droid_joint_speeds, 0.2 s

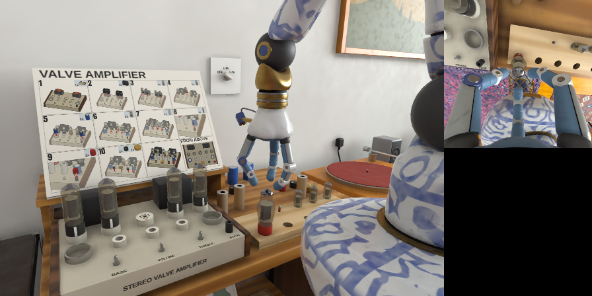R joints -59 6 -39 140 6 35 127, 346 100 944, 1 0 -100, -38 -93 -1, 39, tips 0 -27 147, 24 14 146, -24 14 147. Torso joints 547. Base. Camera -84 456 1151, 84 -48 -25, -49 -87 1

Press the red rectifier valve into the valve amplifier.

[0.03, 0.08, 0.03, 0.02, 0.10, -0.07, -0.09, 0.73, 0.000, 0.000, 0.000, 0.000, 0.000, 0.000, 0.000, 0.000, 0.000, 0.000, 0.000, 0.000, 0.00]
